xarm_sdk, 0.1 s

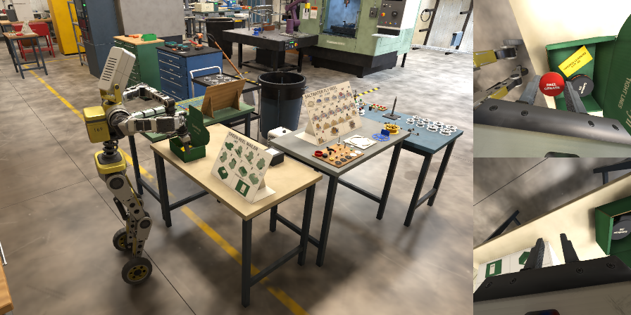R 401 -222 176, 17 0 -99, 0 100 0, 32. L 412 119 172, 0 0 -100, 97 -26 0, 47. Base. Camera -160 -1963 1120, 40 78 -48, 89 -46 0
right.set_servo_cartesian([400.5, -221.9, 176.5, 179.9, 9.7, -179.8])
right.set_gripper_position(248)
left.set_servo_cartesian([412.2, 119.2, 172.3, -180.0, 0.1, 75.0])
left.set_gripper_position(361)
base.move(0.0, 0.0, 0.0)

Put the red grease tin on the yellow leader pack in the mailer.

right.set_servo_cartesian([399.7, -222.4, 176.9, 179.9, 9.9, -179.8])
left.set_servo_cartesian([411.7, 119.2, 172.7, -180.0, 0.1, 75.0])
left.set_gripper_position(323)
base.move(5.6, 0.4, 4.2)
